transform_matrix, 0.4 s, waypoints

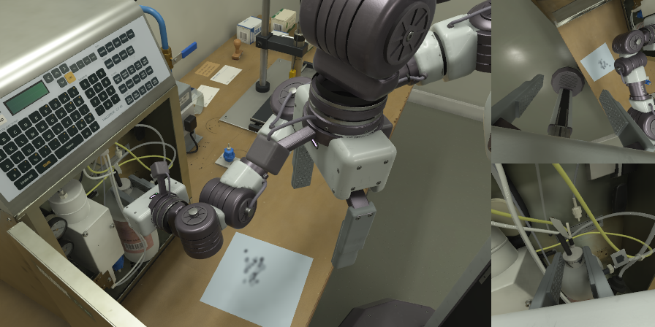R 752 -301 225, 54 -82 -20, -84 -55 -2, 33. L 510 45 466, 0 0 -100, 0 -100 0, 104. Camera 673 290 817, -21 -69 -70, -96 28 1
right matrix: 0.094 -0.837 0.540 0.752 -0.173 -0.548 -0.819 -0.301 0.980 -0.016 -0.196 0.225; gripper: 0.033
left matrix: 1.000 0.001 0.001 0.510 0.001 -1.000 -0.001 0.045 0.001 0.001 -1.000 0.466; gripper: 0.104

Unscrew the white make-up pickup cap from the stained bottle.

right matrix: 0.178 -0.474 0.863 0.753 -0.097 -0.881 -0.463 -0.301 0.979 -0.002 -0.203 0.219; gripper: 0.000
left matrix: 1.000 0.000 -0.001 0.513 0.000 -1.000 0.002 0.042 -0.001 -0.002 -1.000 0.465
